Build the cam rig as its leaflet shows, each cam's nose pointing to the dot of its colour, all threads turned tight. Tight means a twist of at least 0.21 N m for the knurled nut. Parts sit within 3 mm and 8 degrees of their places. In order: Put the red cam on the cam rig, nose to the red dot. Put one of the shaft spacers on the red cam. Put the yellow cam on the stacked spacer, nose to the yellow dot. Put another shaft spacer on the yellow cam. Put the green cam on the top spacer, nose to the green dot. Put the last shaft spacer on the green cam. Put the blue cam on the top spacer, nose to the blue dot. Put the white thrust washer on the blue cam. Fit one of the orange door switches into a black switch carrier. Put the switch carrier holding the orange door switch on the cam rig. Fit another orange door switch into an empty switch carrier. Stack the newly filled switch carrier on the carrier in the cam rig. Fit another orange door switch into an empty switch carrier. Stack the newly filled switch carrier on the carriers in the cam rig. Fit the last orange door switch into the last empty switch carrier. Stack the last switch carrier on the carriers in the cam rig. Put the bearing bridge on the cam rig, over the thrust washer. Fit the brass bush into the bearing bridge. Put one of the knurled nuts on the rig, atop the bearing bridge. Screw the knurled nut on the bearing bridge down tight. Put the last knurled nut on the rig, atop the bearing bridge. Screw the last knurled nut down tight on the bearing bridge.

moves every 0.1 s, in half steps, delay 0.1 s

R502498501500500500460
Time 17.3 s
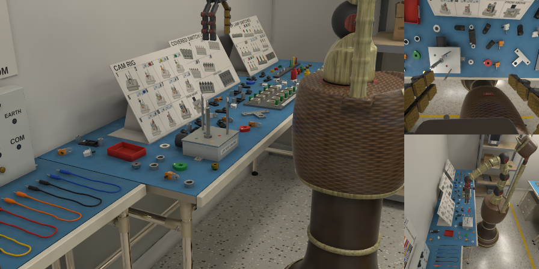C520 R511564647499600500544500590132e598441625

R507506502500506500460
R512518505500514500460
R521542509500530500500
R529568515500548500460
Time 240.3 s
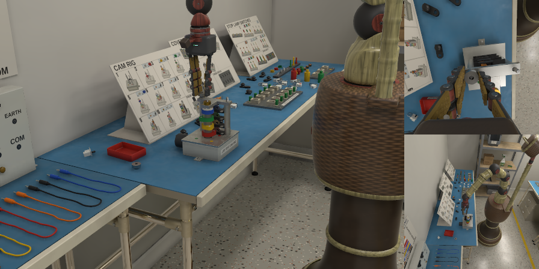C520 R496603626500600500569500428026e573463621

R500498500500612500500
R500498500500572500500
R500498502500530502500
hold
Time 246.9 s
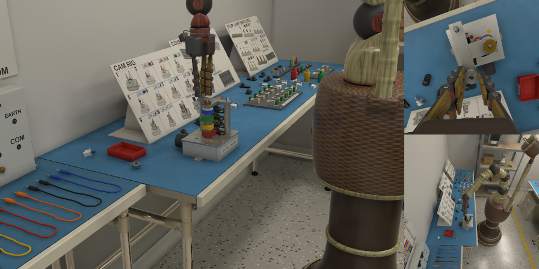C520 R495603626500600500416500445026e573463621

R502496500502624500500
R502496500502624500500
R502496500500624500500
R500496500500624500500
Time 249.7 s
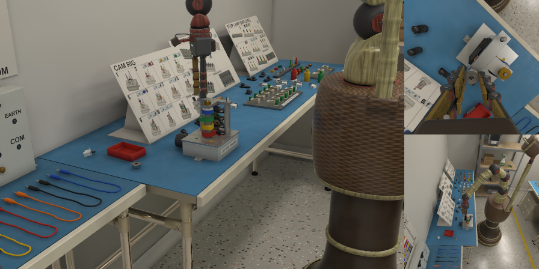C520 R495603626500600499522499402026e573463621

hold
hold
hold
R502498501500490500500
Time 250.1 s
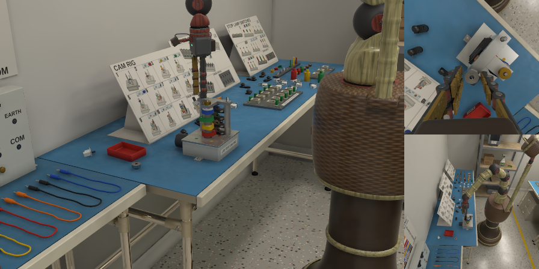C520 R495603626500600500522500402036e573463621

R502498501500450500500
R502496501500406500500
R504496499500382502500
R504496499499376502500
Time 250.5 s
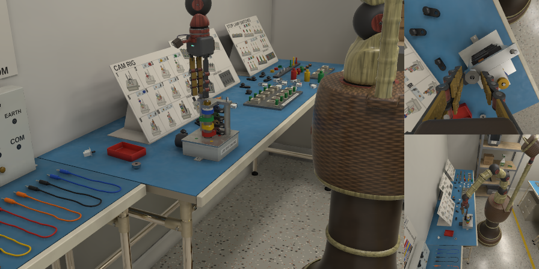C520 R495603626500600500570500428036e573463621

R504496501498376500500
R503496503498376499500
R502498501500376500500
R502498501500376500500
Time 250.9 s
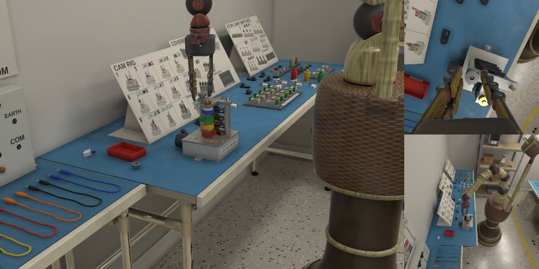C520 R495603626500600500600500508036e573463621

R504496501498376500500
R502496501498376500500
R502496501498376500500
R502496501500376500500
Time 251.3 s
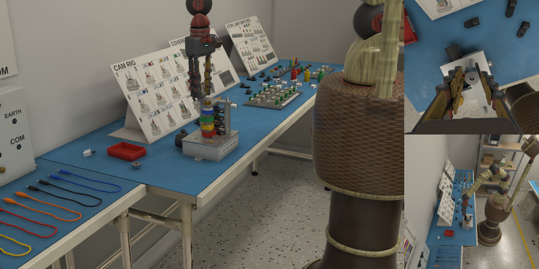C520 R495603626500600500557500582036e573463621

R502496501500376500500
R502496501498376500500
R502496501498376500500
R502496501498378500500
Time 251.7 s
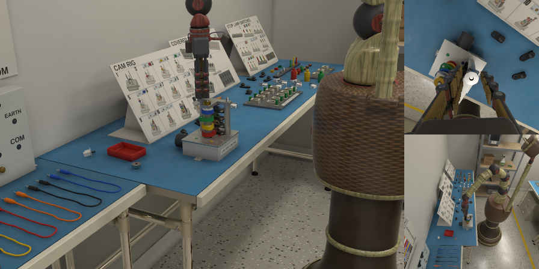C520 R495603626500600500473500596036e573463621

R502498500500376500500
R502498500500376500500
R502498500498376500500
R502496501498376500500
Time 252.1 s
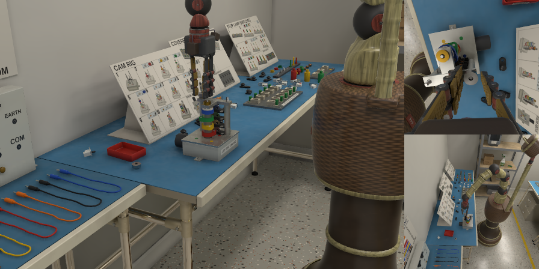C520 R495603626501600500409500541036e572464621

R504496501499376502500
R504496501499376502500
R504496501498376500500
R502496501500376500500
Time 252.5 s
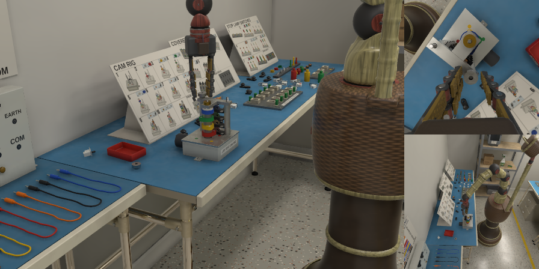C520 R495603626500600500410500456036e573463621

R502496501500376500500
R502496500498384500500
R502496501498426500500
R502496501500470500500
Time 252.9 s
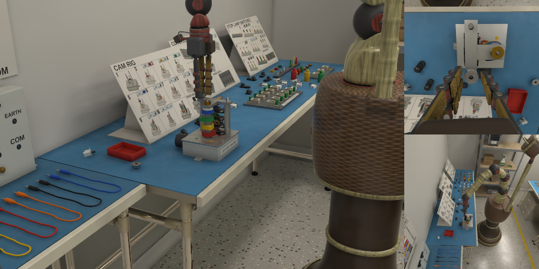C520 R495603626500600500464500407036e573463621

hold
hold
R504498501500502500481
hold
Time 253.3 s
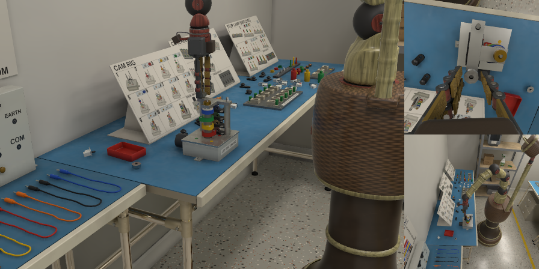C520 R495603626500600500466500406036e573463621

hold
hold
hold
R502496501
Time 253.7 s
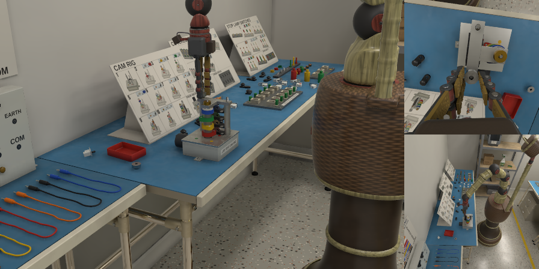C520 R495603626501600500466500406027e573463621

hold
hold
R502496501500508502500
R502496501500548502500
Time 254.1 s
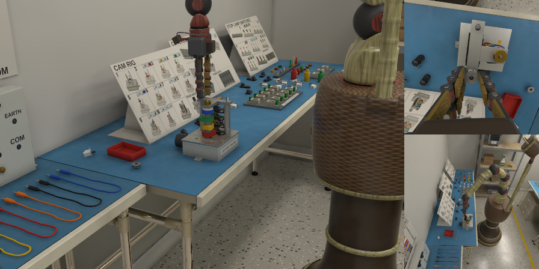C520 R495603626500600500464500407026e573463621

R502496501500594500500
R502496501500618500500
R502496501500624500500
R502496501502624500500
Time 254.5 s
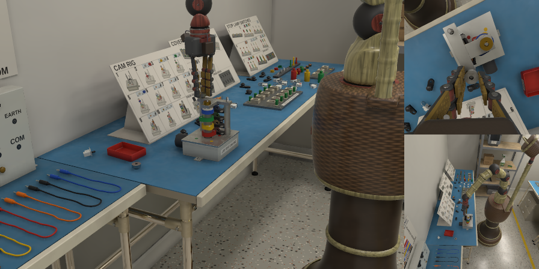C520 R495603626500600500411500455026e573463621

R502496500502624500500
R502496500502624500500
R502496500500624500500
R500496500500624500500
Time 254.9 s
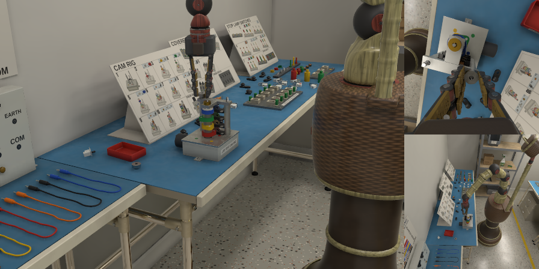C520 R495604626500600500409500540026e573463621

R500496500500624500500
R500496500500624500500
R500496500502624501500
R500496500502624501500
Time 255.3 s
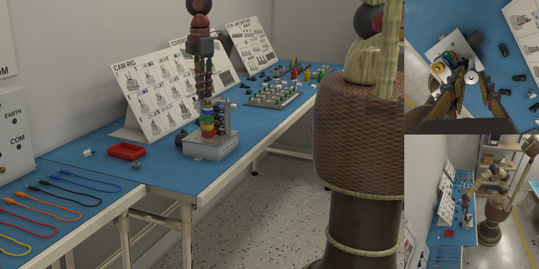C520 R496604626501600500473500596026e573464621

R500496500502624501500
R500496500500624502500
R500496500500624502500
R500496500502626501500
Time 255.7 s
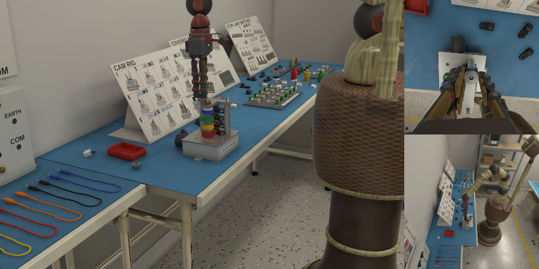C520 R496604626500600500556500583026e573463621

R500496500502626500500
R500496502502624500500
R500496502502624500500
R500496502502624500500
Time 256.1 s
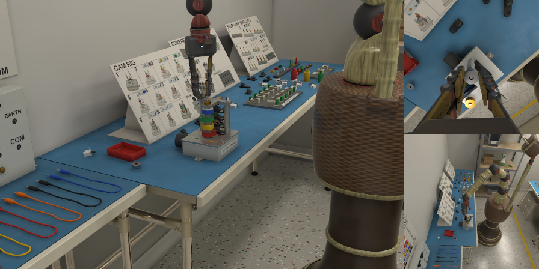C520 R496604626500600500600500509026e573463621

R500496502502624500500
R500496502502624500500
R500496502502624500500
R500496502502624501500
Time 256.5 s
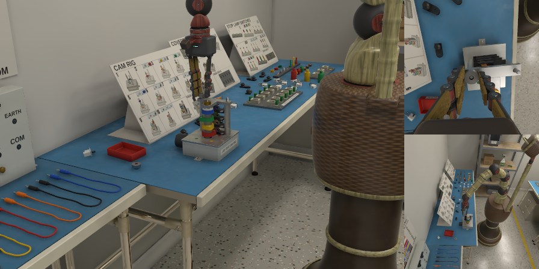C520 R495604626501600500570499429026e573464621

R500496502502616501500
R500496502502576501500
hold
hold
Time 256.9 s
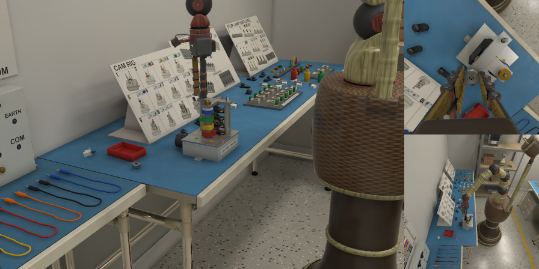C520 R495604626500600500522500402026e573464621

R502496501500500500500
hold
hold
R502496501500498500510
hold
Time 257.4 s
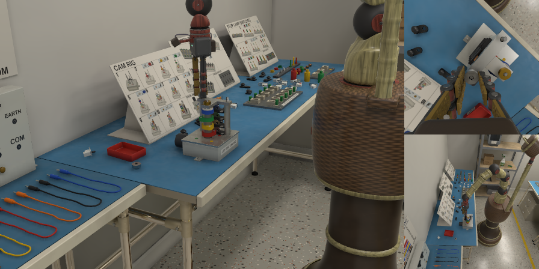C520 R495604626500600500522500402026e573464621

hold
hold
hold
hold
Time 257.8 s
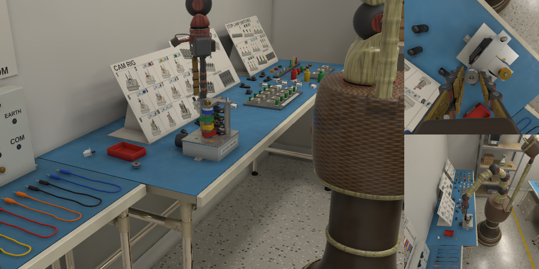C520 R495604626500600500522500403036e573463621

R502496501500492500500
R502496501500452502500
R502498501500406502500
R504498499498382500500
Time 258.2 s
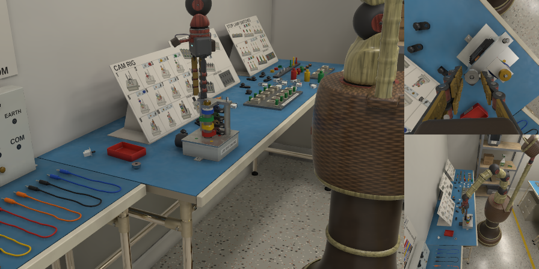C520 R495604626500600500543500410036e573463621

R504496501498376499500
R502496501498376500500
R502496501500376500500
R504496501500376500500
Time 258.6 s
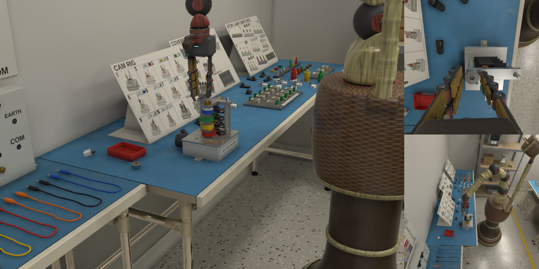C520 R495604626500600500597500475036e573463621

R502496501498376500500
R502498501498376500500
R502498501498376500500
R502496501498376500500
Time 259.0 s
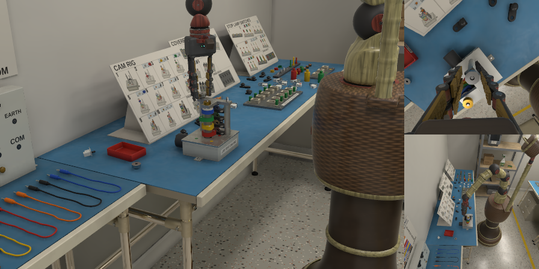C520 R495604626500600500581500559036e573464621

R502496501498376500500
R502496501500376500500
R502496501500376500500
R502496501498376500500
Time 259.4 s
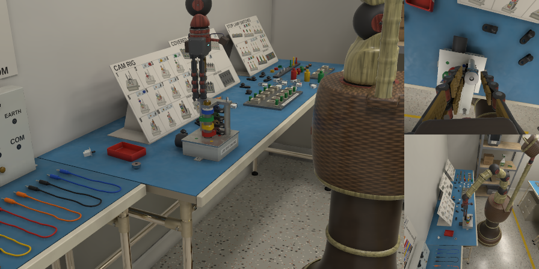C520 R495604626500600500506500600036e573464621

R502496501498376500500
R504498501499376502500
R504496499499376502500
R502496500500376500500
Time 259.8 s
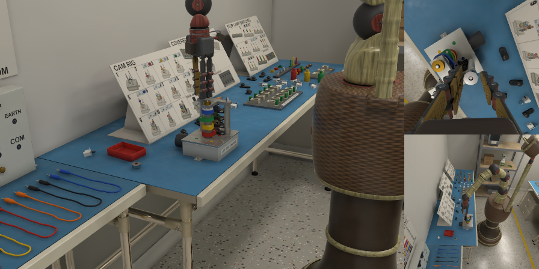C520 R495604626500600500427500569036e573463621

R502496501500376500500
R502498501500376500500
R502498501498376500500
R502496500498376500500
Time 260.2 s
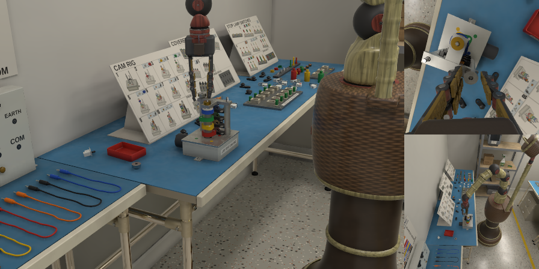C520 R495604626500600500401500488036e573464621

R504496501498376500500
R504496501498376500500
R504496501498384500500
R502496500500424502500
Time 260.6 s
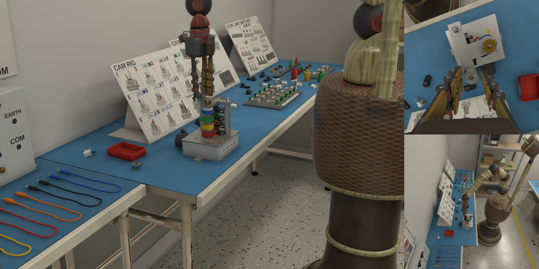C520 R495604626500600500446500416036e573464621

R502496501500468502500
hold
hold
hold
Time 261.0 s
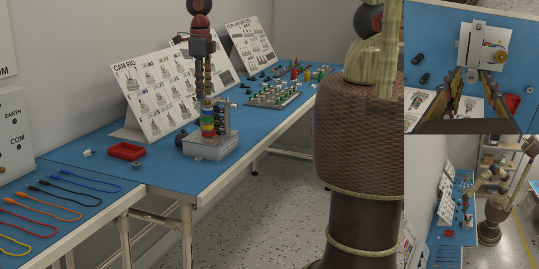C520 R495604626500600500467500405036e573463621

hold
R502496500500502500482
hold
R502496501500500500500
R502498501
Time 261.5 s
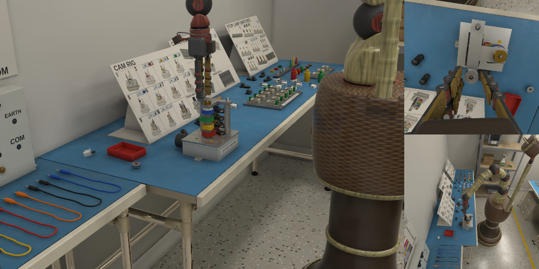C520 R495604626500600500467500406032e573463621

hold
hold
hold
hold
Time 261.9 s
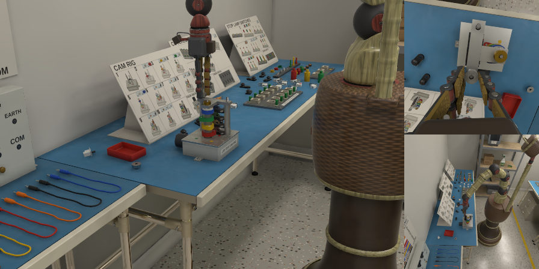C520 R495604626500600500467500406026e573464621

R502498501500526500500
R502498501500574500500
R502498501500610500500
R502498501500622500500
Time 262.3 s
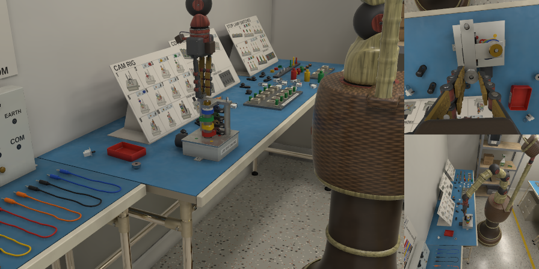C520 R495604626500600500430500429026e573464621

R502498500502624500500
R502498500502624500500
R502498500502624500500
R502498500500624500500
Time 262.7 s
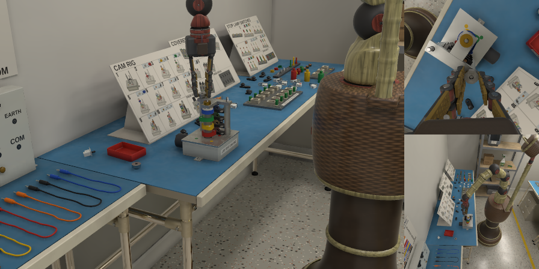C520 R495604626500600500400500508026e573464621

R502498500500624500500
R500498500500624500500
R500498500500624500500
R500498500500624502500
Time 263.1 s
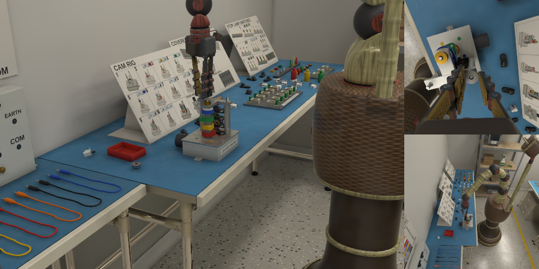C520 R496604626501600500443500582026e572464621

R500498500500626502500
R500498500500626502500
R500498500502624501500
R500498500502624501500
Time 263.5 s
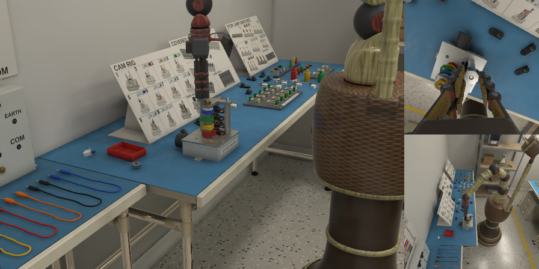C520 R496604626500600500527500596026e573464621

R500498500502624501500
R500498500500624502500
R499498502500624500500
R500498502500624500500
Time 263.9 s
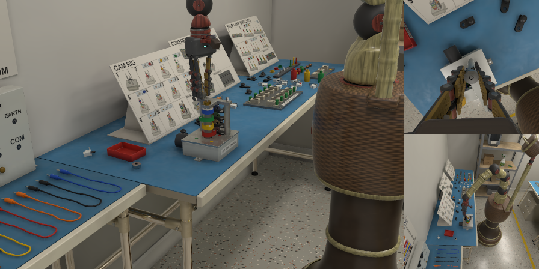C520 R496604626500600500591500541026e572464621

R500498502502624501500
R500498502502624501500
R500498502502624500500
R500498502502624500500
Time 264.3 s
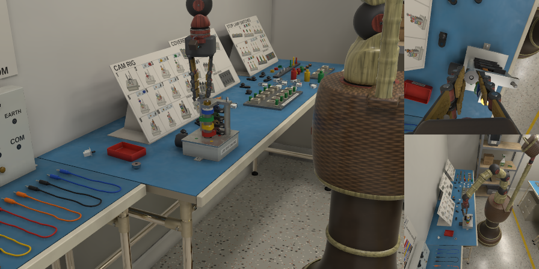C520 R495604625500600500590500456026e572464621

R500498502502624500500
R500498502502624500500
R500498502502598501500
R502496501502552501500
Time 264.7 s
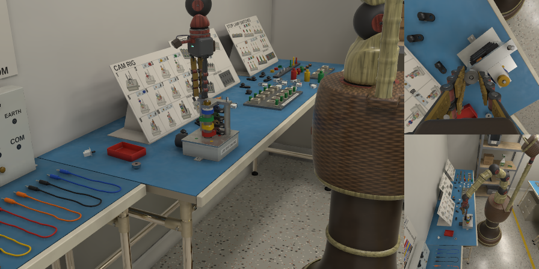C520 R495604626501600500529499404026e572464621

hold
hold
hold
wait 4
R503496503500500500510
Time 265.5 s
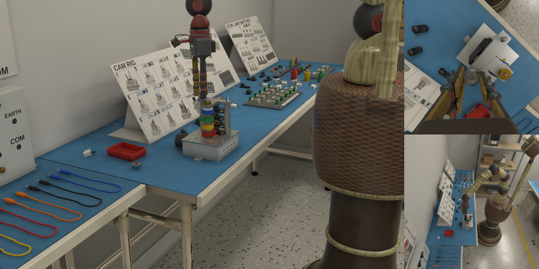C520 R495604626500600500522500402026e572464621

hold
hold
hold
hold
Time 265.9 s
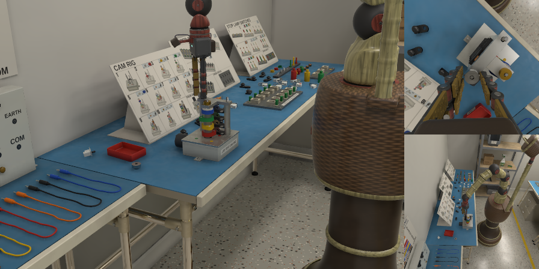C520 R495604626500600500522500402036e572464621

R504496499500472502500
R504496499500426500500
R504496499498394500500
R502496501498384500500
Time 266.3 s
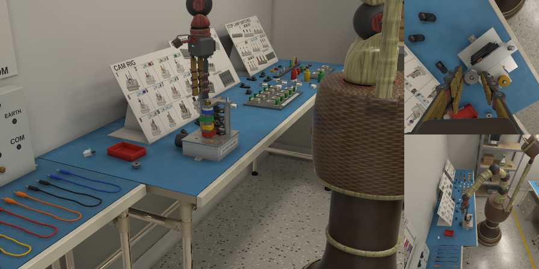C520 R495604626500600500561500421036e573463621

R503496503498382500500
R502496501500382500500
R502498501500382500500
R502498501498382500500
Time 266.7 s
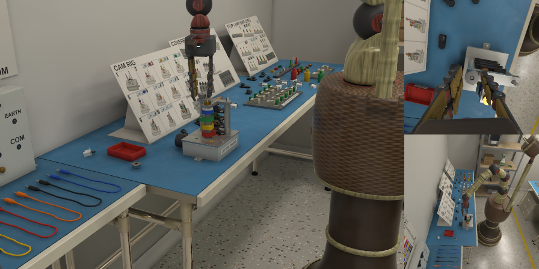C520 R495604626500600500600500492036e573463621

R502496501498382500500
R502496501498382500500
R504496501500382500500
R504498501500382500500
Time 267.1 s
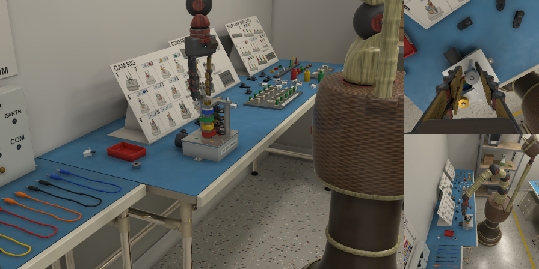C520 R495604626500600500573500569036e573463621

R502496501498382500500
R502496501498384500500
R502496501498384500500
R502498501500382500500
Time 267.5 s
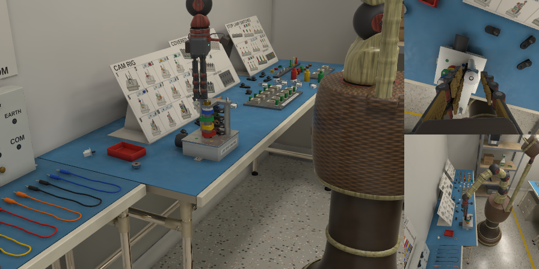C520 R495604626500600500498500600036e573463621

R502496500500382500500
R502496500498382500500
R502496501498382500500
R502496501499382502500
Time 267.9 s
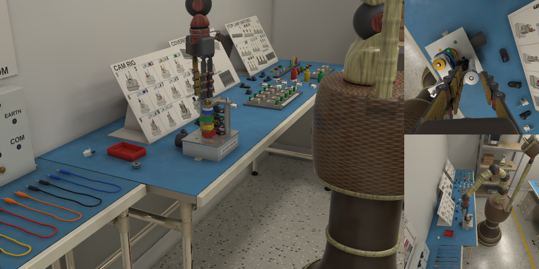C520 R495604626500600500425501566036e573464621

R502496501499382502500
R502496501500384500500
R502498501500412500500
R502498500500456500500
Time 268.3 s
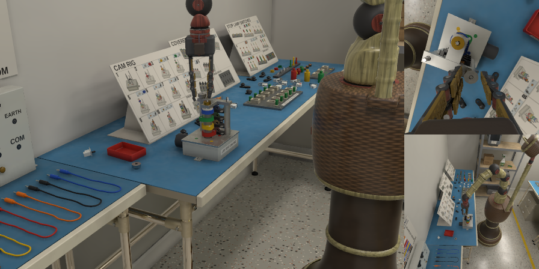C520 R495604626500600500400500495036e572464621

hold
hold
R504496501500500500476
hold
R502496501
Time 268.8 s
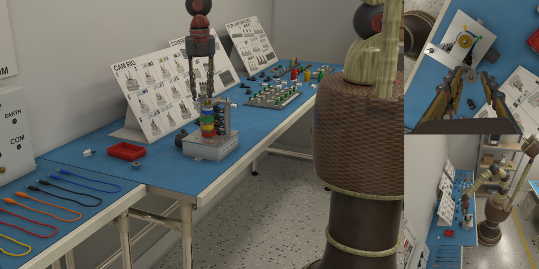C520 R495604626500600500401501489036e572464621

hold
hold
hold
hold
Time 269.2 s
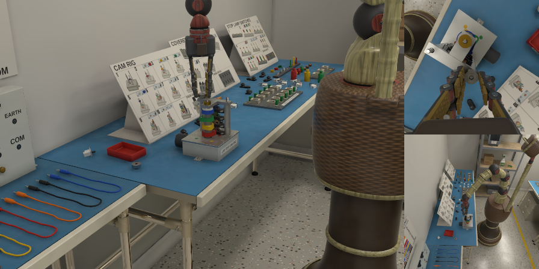C520 R495604626501600500401501489026e572464621

hold
hold
R502496501500530502500
R502496501500574502500
